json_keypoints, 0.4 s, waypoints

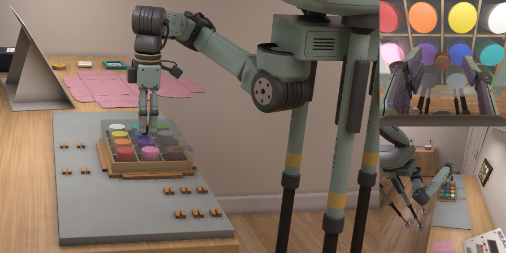R 564 -7 111, 0 1 -100, 0 -100 -1, 60. Base. Camera 816 1448 576, -23 -92 -30, -97 22 6
{"arm": {"points": [563.8, -7.6, 230.9, 564.1, 32.9, 111.1, 564.0, -46.7, 110.6]}, "base": [0.0, 0.0, 0.000]}

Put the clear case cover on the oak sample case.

{"arm": {"points": [534.3, -6.8, 300.3, 534.6, 32.9, 180.3, 534.4, -46.7, 180.3]}, "base": [-0.4, -0.4, 0.000]}
